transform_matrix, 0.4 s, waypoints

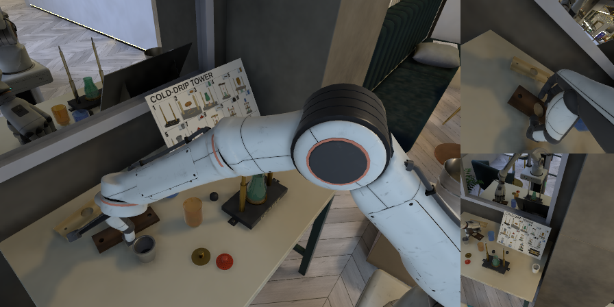R 757 205 8, 0 -5 -100, 98 -20 1, 30, tips 23 31 157, 23 102 158, 9 62 105, -14 57 94, -31 56 84. Base. Camera 221 393 689, 49 -60 -64, -76 -65 2
matrix: 0.200 0.980 -0.005 0.757 0.978 -0.200 -0.053 0.205 -0.053 0.006 -0.999 0.008; gripper: 0.030; thumb: 0.023 0.031 0.157; index: 0.023 0.102 0.158; middle: 0.009 0.062 0.105; ring: -0.014 0.057 0.094; little: -0.031 0.056 0.084
base: 0.000 0.000 0.000

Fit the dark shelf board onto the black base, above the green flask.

matrix: 0.200 0.980 -0.004 0.757 0.978 -0.200 -0.054 0.204 -0.054 0.007 -0.999 0.009; gripper: 0.015; thumb: 0.022 0.034 0.158; index: 0.024 0.096 0.157; middle: 0.009 0.062 0.102; ring: -0.014 0.058 0.090; little: -0.030 0.056 0.082
